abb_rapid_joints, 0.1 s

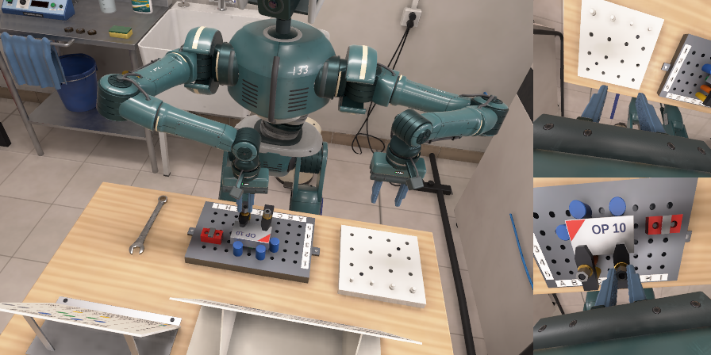R joints 100 21 -106 116 -87 75 -96, 346 -31 85, 1 -1 -100, 16 -99 1, 16. L joints 85 76 -70 126 -82 103 -128, 343 310 186, 0 0 -100, 2 -100 0, 46. Torso joints 421. Base. Camera 1059 107 874, -72 -9 -68, -16 99 5
T_ROB_R: MoveAbsJ [100.0,20.6,-106.2,115.9,-87.2,74.9,-95.7], vmax, fine, tool0;
T_ROB_R: g_MoveTo 16.2;
T_ROB_L: MoveAbsJ [84.7,75.9,-69.6,126.3,-81.8,102.9,-127.9], vmax, fine, tool0;
T_ROB_L: g_MoveTo 45.6;
Set_torso [420.6];
Set_base [0.0,0.0,0.0];

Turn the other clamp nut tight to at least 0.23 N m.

T_ROB_R: MoveAbsJ [101.0,20.7,-106.9,116.1,-86.8,74.2,-66.3], vmax, fine, tool0;
T_ROB_R: g_MoveTo 0.2;
T_ROB_L: MoveAbsJ [85.0,75.8,-69.5,126.2,-81.6,103.2,-127.8], vmax, fine, tool0;
Set_torso [419.0];
